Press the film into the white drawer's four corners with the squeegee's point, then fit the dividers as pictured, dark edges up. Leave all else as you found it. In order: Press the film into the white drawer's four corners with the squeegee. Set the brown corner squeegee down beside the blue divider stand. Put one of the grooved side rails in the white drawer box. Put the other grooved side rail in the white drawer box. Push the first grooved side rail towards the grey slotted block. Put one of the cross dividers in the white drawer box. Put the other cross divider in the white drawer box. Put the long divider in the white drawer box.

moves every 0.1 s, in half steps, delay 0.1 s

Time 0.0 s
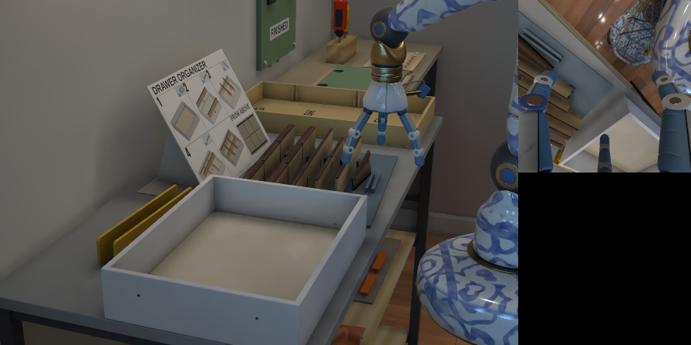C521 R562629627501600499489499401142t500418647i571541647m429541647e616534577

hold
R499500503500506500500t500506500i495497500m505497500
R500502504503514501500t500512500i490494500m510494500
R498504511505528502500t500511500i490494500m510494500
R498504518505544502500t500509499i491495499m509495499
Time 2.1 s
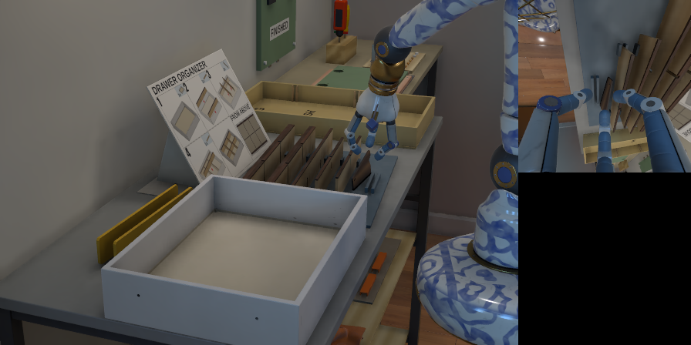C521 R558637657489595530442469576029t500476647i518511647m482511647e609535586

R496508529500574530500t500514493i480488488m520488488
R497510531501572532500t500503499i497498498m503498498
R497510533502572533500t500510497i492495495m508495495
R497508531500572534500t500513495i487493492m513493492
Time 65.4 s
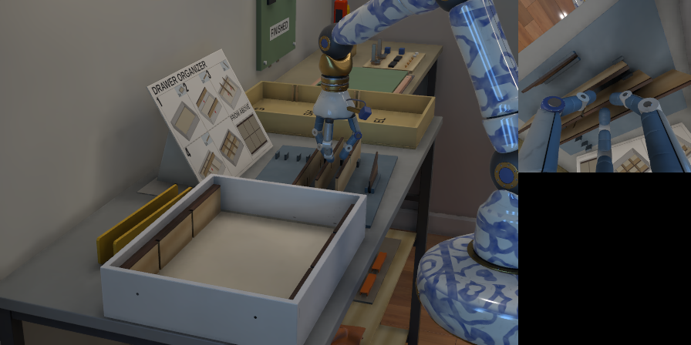C521 R543644666501600500400501496021t500478646i515508645m486508645e588546611

R533504556503546501500t500500501i500500501m501500500
R521502533503528501500t500495503i509506504m491505504
R509502514502514499500
R501502504t500499501
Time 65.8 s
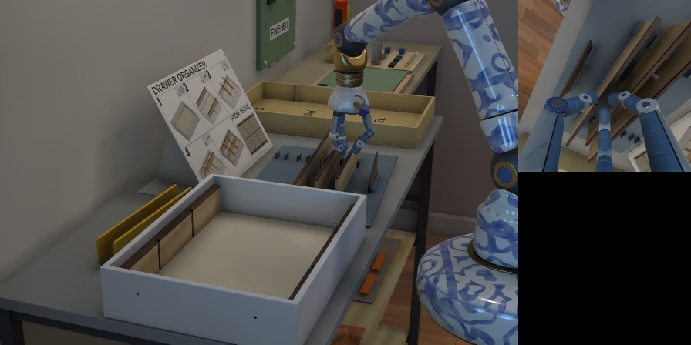C521 R549644677501600500404501527019t500480646i515509645m486508645e587548614

R500502500i502501501
hold
R500500500
hold
R500502500
R500510500
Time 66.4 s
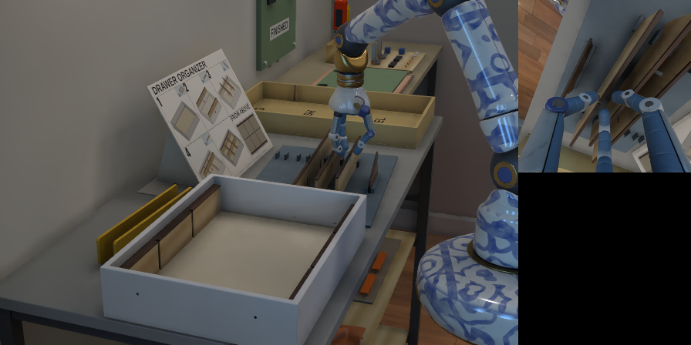C521 R549645677501600501404501528024t500480647i518510647m483510646e587548614

R498520501498500501500
R498528501
R499530503498500501500t500503500i498498500m502499500
R501520502t500506500i496497500m504498500
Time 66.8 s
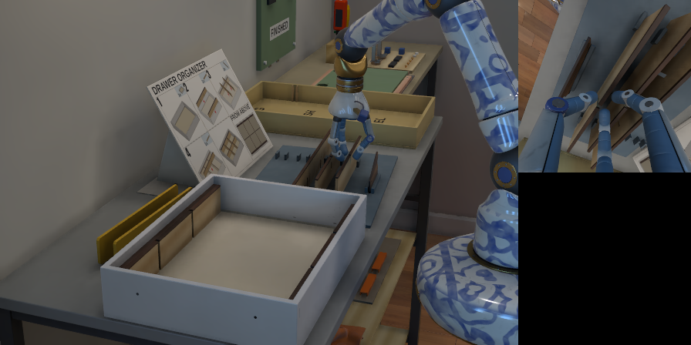C521 R549650677501600500404501528024t500480647i518510647m483510646e586550617

R500508500i495497500
Rt500506500i495497500m504498500
Rt500506500i495497500m504498500
R500500500t500506500i495497500m504498500
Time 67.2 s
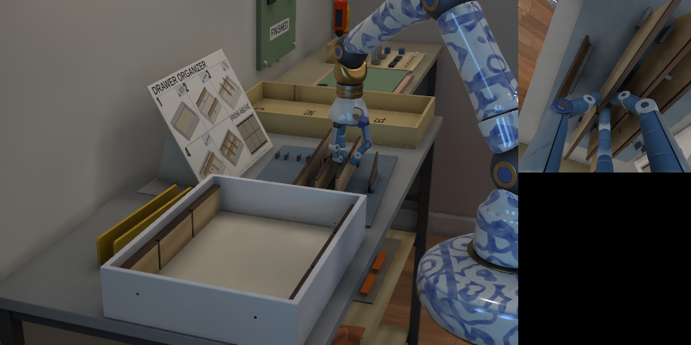C521 R549652677501600499404501528012t500487647i513507647m487508646e586550617

R500502500t500500499i494497499m504498500
Ri494496499m499500500
Ri494495499
Rt500502499i498498498m501499499
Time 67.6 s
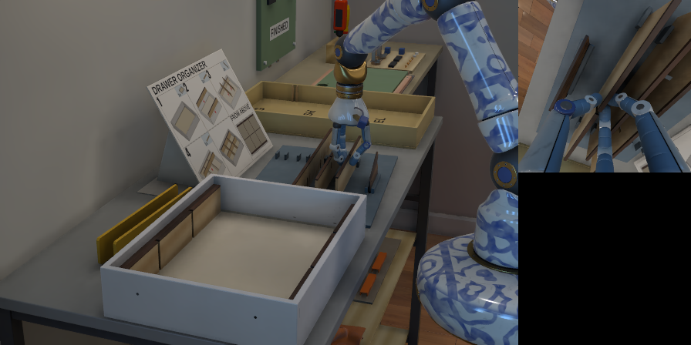C521 R549652677501600499404501528009t500486647i509506648m489507647e586550617

Rt500515493i483489488m518489490
Rt500527483i470482472m532482474
Rt500534475i464477460m536478463
R500496500m533479465
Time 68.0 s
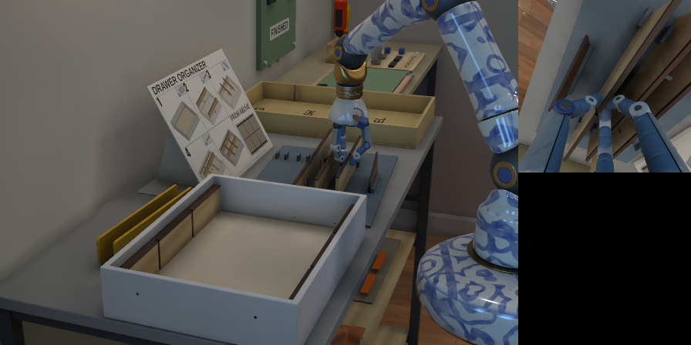C521 R549652677501600499404501528001t500489646i505505645m494505645e586550617

R500486500t500532476i466477462m534479464
R500472500
R500450500
R499428498
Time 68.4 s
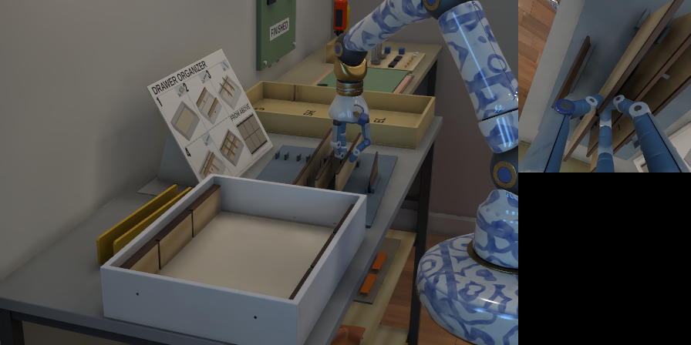C521 R549648677501600499404501528000t500490645i504505645m494505644e587548615

R495414493500498500500
R487412483500494500500
R474430463500486500500
R460452442500478500500
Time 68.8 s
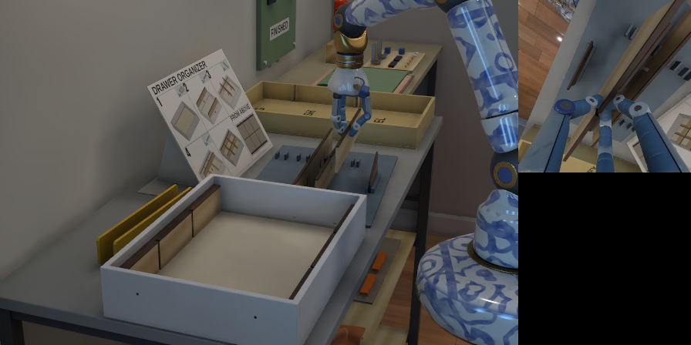C521 R547630674501600500403501524000t500490645i504505645m494505644e590544609

R444476423498470501500
R434492407498466501500
R431500400500464500500
R432500397500462500500
